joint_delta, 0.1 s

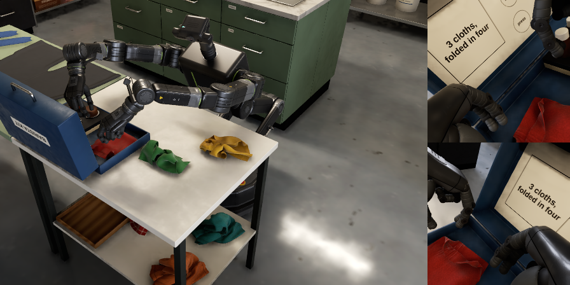R joints 134 21 -83 43 108 -74 5, 755 -116 139, -10 28 -96, 90 43 3, 33, tips 15 23 124, 24 71 126, 6 71 125, -10 40 66, -21 39 59. L joints 132 11 -87 43 98 -65 14, 778 30 98, -1 -18 -98, -92 39 -6, 33, tips 15 -23 124, 24 -70 125, 6 -71 125, -10 -40 66, -21 -39 60. Torso joints 51. Base. Camera 1579 1034 1044, -65 -45 -61, -59 81 3

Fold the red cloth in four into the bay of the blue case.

R479445508416498517480499t500500500m500500500r500500500l500500500 L492497499495495510547499t500500500i500500500m500500500r500500499l501500500 B500500500
